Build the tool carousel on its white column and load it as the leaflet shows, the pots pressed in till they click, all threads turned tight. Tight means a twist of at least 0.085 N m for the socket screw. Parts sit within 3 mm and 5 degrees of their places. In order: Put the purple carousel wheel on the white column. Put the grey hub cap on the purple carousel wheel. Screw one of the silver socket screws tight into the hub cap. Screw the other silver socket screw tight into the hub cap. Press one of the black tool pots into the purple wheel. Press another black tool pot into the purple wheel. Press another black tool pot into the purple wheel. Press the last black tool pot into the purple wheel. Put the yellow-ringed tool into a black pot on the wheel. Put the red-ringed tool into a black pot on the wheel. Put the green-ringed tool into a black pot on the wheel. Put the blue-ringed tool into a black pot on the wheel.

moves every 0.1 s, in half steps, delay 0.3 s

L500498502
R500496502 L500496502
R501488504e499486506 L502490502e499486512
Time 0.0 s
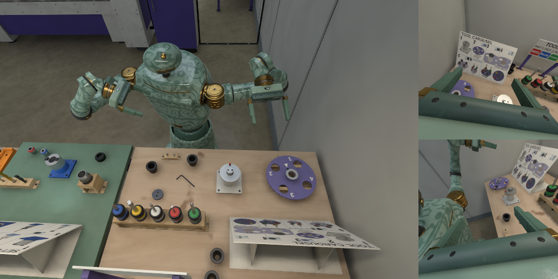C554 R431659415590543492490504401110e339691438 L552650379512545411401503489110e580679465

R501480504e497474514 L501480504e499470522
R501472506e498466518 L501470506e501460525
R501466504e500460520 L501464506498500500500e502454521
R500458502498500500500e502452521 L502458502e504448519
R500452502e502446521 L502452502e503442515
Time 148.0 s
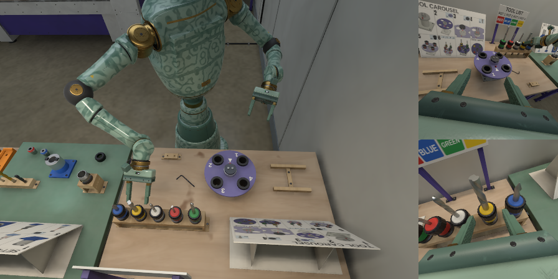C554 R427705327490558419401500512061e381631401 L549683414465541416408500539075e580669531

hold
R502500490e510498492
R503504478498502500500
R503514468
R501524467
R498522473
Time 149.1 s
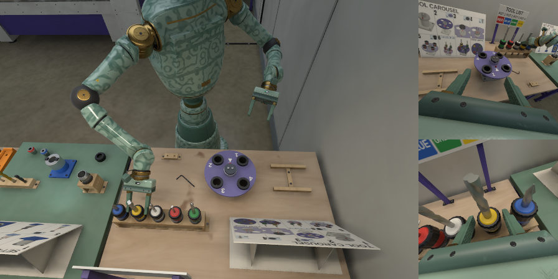C554 R427711318489557419401500513059e387634397 L549683414465541416408500539075e580669531

R500498502500500500460
R500500500500500500460
R500500500500500500490
R500500500500500502490
R500500500500500502490
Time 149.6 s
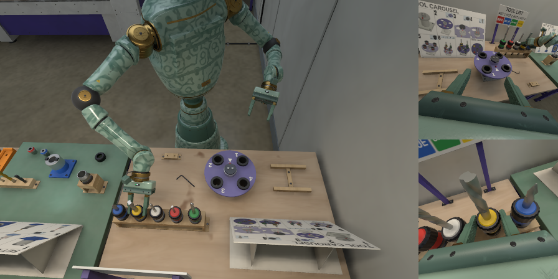C554 R426711318489557419401500513049e387634397 L549683414465541416408500539075e580669531

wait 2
R500484500
R500464500
R500430498
R503404505498498500500
R517400516498494500500
R535410528496490499500
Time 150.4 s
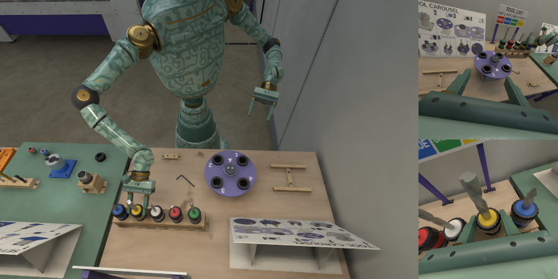C554 R426707318489558419401499513049e384631398 L549684413465541416408500539075e580669531

R556434545496486499500
R574454557498480500500
R585468561498476500500
R589480560498476500500
R595486555498476498500
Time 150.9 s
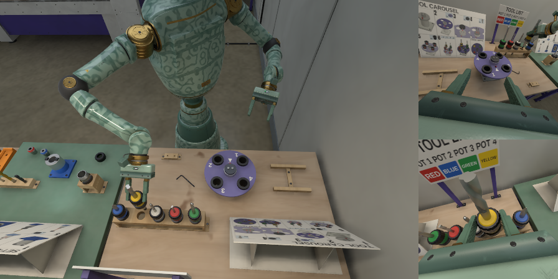C554 R433687324495558418400500506049e378625402 L549684413464541416408500539075e580669531

R600486550498474498500
R601486544498474500500e545510473
R603486543498474500500
R603486536498476500500
R603490532500476500500
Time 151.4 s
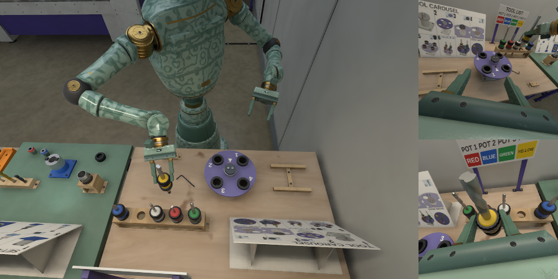C554 R461683340516557420402500481049e386628397 L549684413465541416408500539075e580669531

R603488524500476500500
R606488519498474498500
R607488515498474498500
R604490512498476500500
R607490509500478500500e575502483
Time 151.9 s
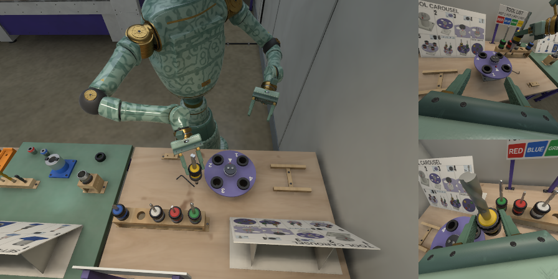C554 R490681348534558426409499458049e403633389 L549684413465541416408500539075e580669531

R604492502500478498500e576498488
R601496497498478498500e573500493
R591498495498480500500
R568500496498486500500
R542500497498490498500
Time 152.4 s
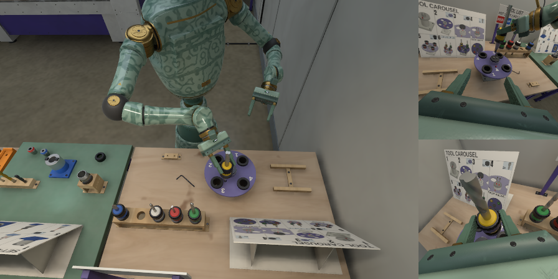C554 R520681349550558435421500439049e424634386 L549684413465541416408500539075e580669531

R517498497
hold
hold
hold
hold
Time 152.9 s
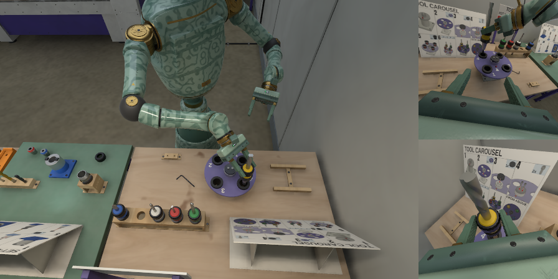C554 R534683348556557440427500432049e432635386 L549684413465541416408500539075e580669531

hold
hold
R497492503
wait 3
R497506505
R496520507
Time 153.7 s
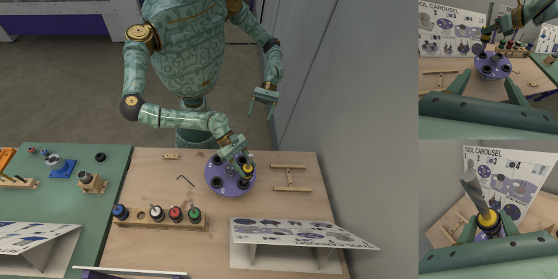C554 R534682348556557440427500432049e432635386 L549684413464541416408500539075e580669531

R496538511
R497550512
R498552510
R497546505
R497536503
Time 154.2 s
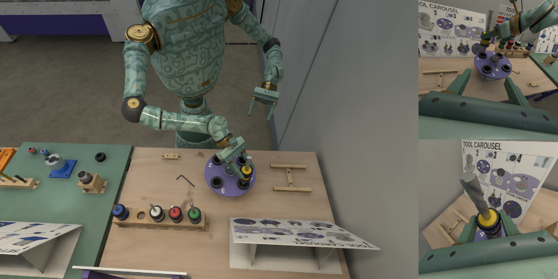C554 R534689349556557440427500432049e432638386 L549684413465541416408500539075e580669531

R498526502
R498518502
R497516503
R497506503
hold
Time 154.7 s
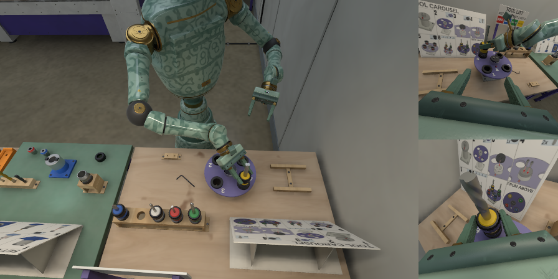C554 R534701350556557440427500432049e434645389 L549684413465541416408500539075e580669531

hold
R498496502
hold
hold
R498496502498500500500
R500498502500500500515
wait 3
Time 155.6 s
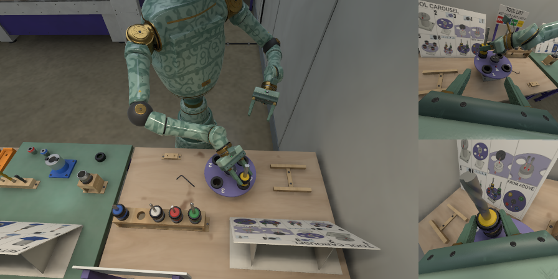C554 R534703350556557440427500432054e434646389 L549684414464541416408500539075e580669531

R495498503
R487488512
R477474524
R463458537
R446458533500506500497
R426474502500516500500
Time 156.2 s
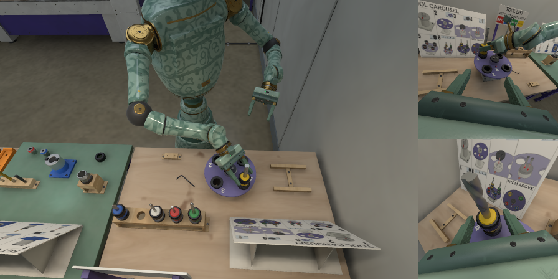C554 R532701352556557440427500432064e431645389 L549684414464541416408500539075e580669531

R414494473500524500500
R410508454500530500500
R409516448500532502500
R411516448500532502500
R411514448500532500500
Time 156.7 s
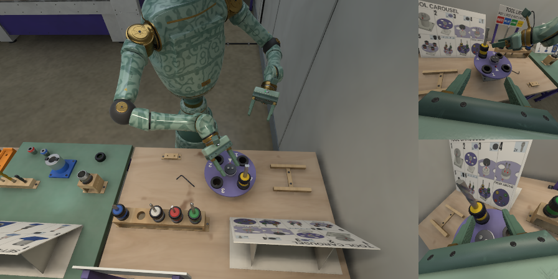C554 R516694354550557434420500440061e418642388 L549683414464541416408500539075e580669531

R411514448500532500500
R409514448500532500500
R410516450500532500500e474490505
R412514451500530502500
R414512451500530502500
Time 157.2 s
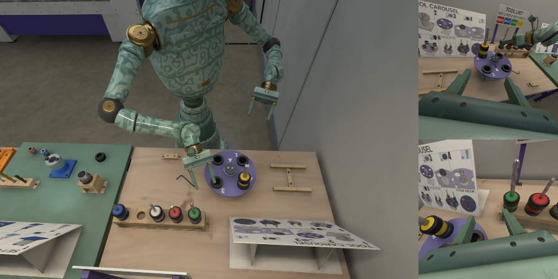C554 R491699339528557423406500466061e408642390 L549684414464541416408500539075e580669531

R425512459500526500500
R447508472500518500500
R469504483500512502500
R487500493
hold
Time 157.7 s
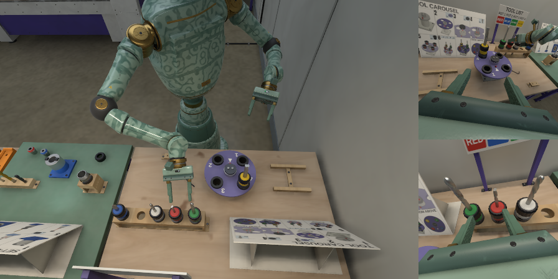C554 R466703325504557418400500495061e401641392 L549684414465541416408500539075e580669531

hold
hold
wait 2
R502500500
hold
hold
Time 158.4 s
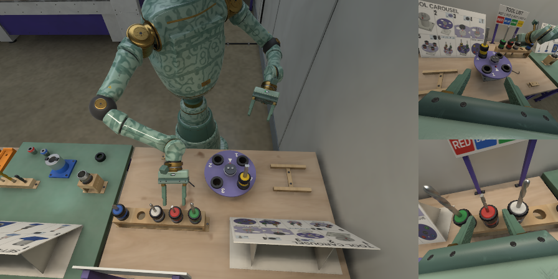C554 R463703324501557418400499499061e401641392 L549684414464541416408500539075e580669531

R499508494
R501516486500500498500
R501524478
R500528473
R499524475
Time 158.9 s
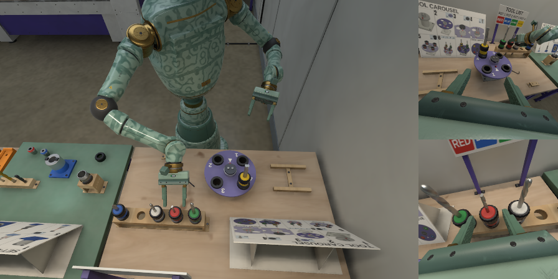C554 R464705322501557418400500499061e402642392 L549683414465541416408500539075e580669531

R501516484500500500496
R500510492
hold
R500500500
R500498500500500500460
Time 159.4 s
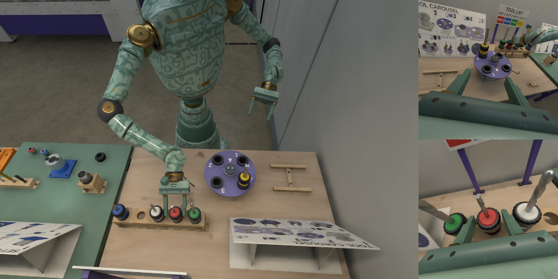C554 R464711316501557418400500499057e407645392 L549684414465541416408500539075e580669531

R500500500500500500460
R500500500500500500490
R500500498500500500490
R500500500500500500490
hold
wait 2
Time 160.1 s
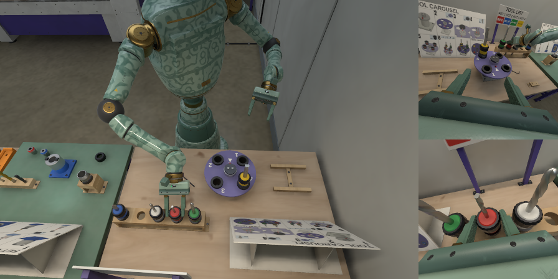C554 R464711316501557418400500499049e407645392 L549683414465541416408500539075e580669531

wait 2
R500482500
R500460500
R500422498
R503398507498498500500
R514402530498490500500
R527424557496482499500
R540448580496474499500
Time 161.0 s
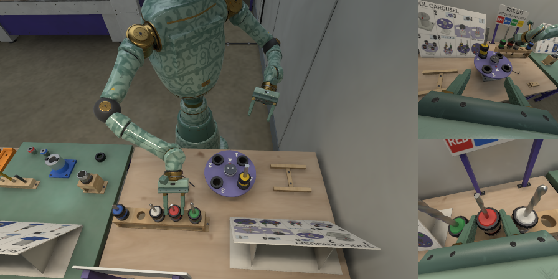C554 R464701316501559419400500499049e402639391 L549684413464541416408500539075e580669531

R551464595498468500500e478482506
R559470599498466500500
R561470595498466498500
R570472595500464498500
R575470588498462500500
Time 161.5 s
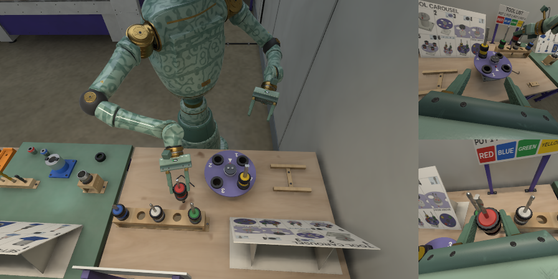C554 R472688333516558420402500480049e395634393 L549684413464541416408500539075e580669531

R583470581498460500500
R588470576498460498500
R591468571498460498500e542500485
R595468563498462500500e553498481
R600476556498462500500e561502482
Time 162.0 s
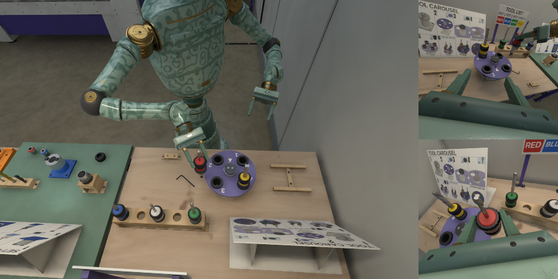C554 R491682358542559431415500448049e397634392 L549684413465541416408500539075e580669531

R604488549498460498500e565504485
R602504538498462498500e568506488
R596516531498466498500
R573516522498474500500
R544508514498484500500
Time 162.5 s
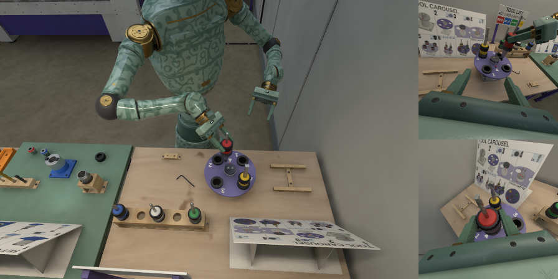C554 R522678375566558453442500418049e416636387 L549684413465541416408500539075e580669531

R519500506
R503494503500498498500
hold
hold
hold
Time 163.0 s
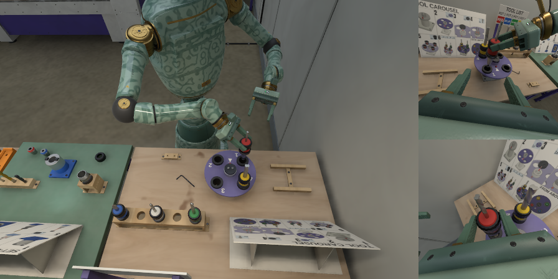C554 R536682378573558464456500410049e425638386 L549684413465541416408500539075e580669531

hold
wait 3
R497506503
R497520503
R497538503
R497550503
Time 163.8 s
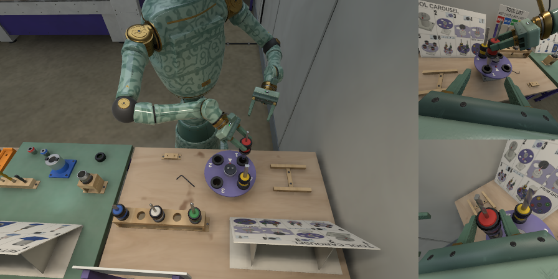C554 R536683378574558465457500410049e425638386 L549684413464541416408500539075e580669531

R497554503
R498548502
R498538502
R498526502
R497520503
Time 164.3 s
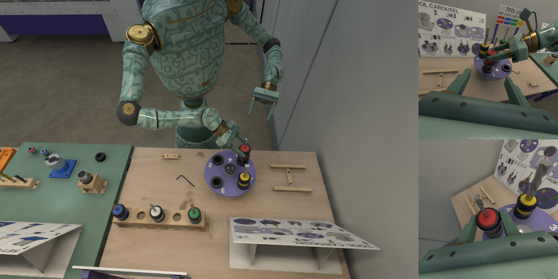C554 R536696378574558465457500410049e425644388 L549684413465541416408500539075e580669531

R497514503
R498506502
hold
hold
hold
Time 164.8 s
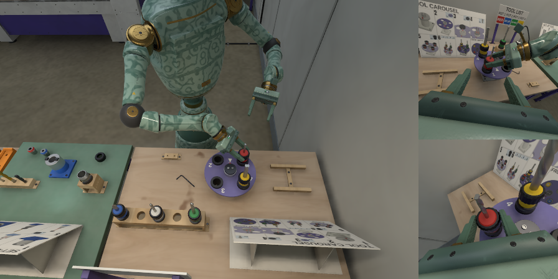C554 R536703378574558465457500410049e426649390 L549683414465541416408500539075e580669531

R498496502
hold
hold
hold
R500498500500500500515
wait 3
R495496503
R484486509
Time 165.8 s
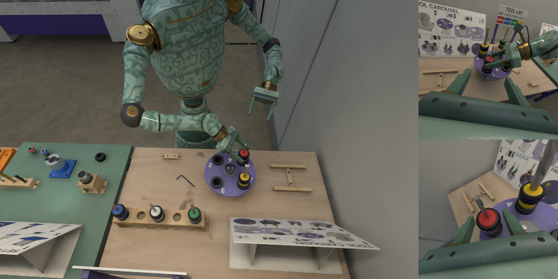C554 R536703378573558465456500410064e426649390 L549683414464541416408500539075e580669531

R470472516
R448454522
R435454508500506500497
R431476469498518500500
R433500432500526500500
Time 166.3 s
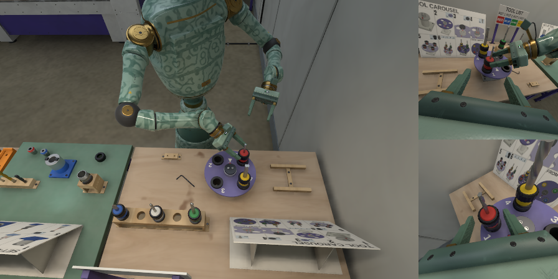C554 R531698381574558465457500410064e423647389 L549684414464541416408500539075e580669531

R435512414500530500500
R437514413500532500500
R437516413500532500500
R437514413498530500500
R437514411498532500500
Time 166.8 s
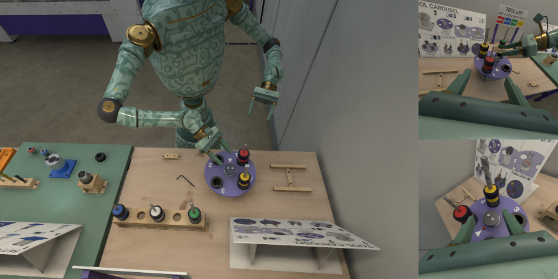C554 R510696364563558448437500423061e406643391 L549684414464541416408500539075e580669531

R437514413500532500500
R436514415500532502500
R436514415498532502500
R438514417498530500500
R446512429500526500500
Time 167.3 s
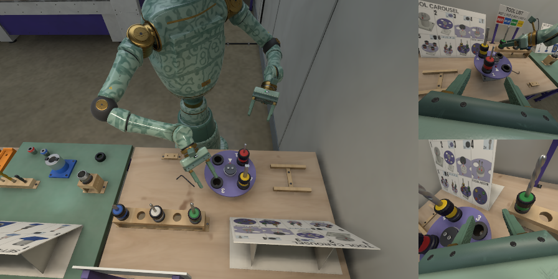C554 R493700340545558432417500445061e402642392 L549684414465541416408500539075e580669531

R462508449500518500500
R478502471498512500500
R490500488
hold
hold
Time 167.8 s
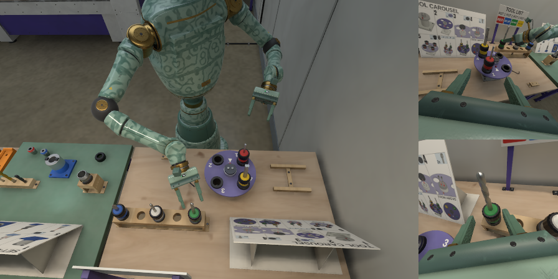C554 R480703323530557424407500463061e402643392 L549684414465541416408500539075e580669531

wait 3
R502500502
hold
R500500500
hold
hold
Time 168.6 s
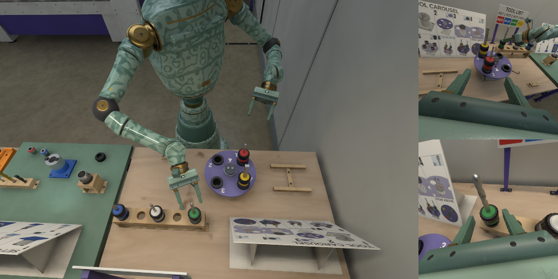C554 R480703323530557423407500464061e402643392 L549684414465541416408500539075e580669531

R501508494
R505516487502500500500
R509524479
R512528474
R509524475
R506518483500500500496
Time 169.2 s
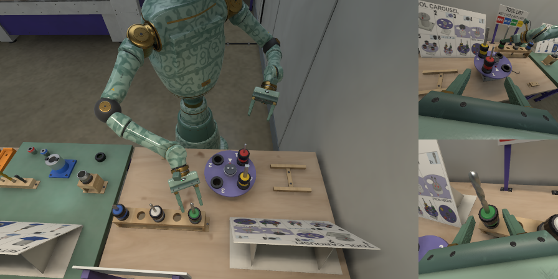C554 R481706321530557424407500464061e404644392 L549683414465541416408500539075e580669531

R502508490
R501502496
hold
hold
R500500500500500500460
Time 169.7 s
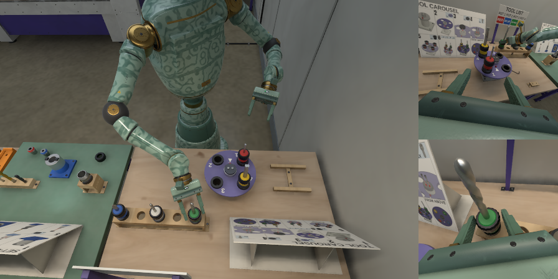C554 R483711315529558424407500464057e410647391 L549683414465541416408500539075e580669531

R500500500500500500460
R500500500500500500490
R500500500500500500490
R500500500500500500490
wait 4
R500486500
R500466500
R500430498
R501406504e475452491
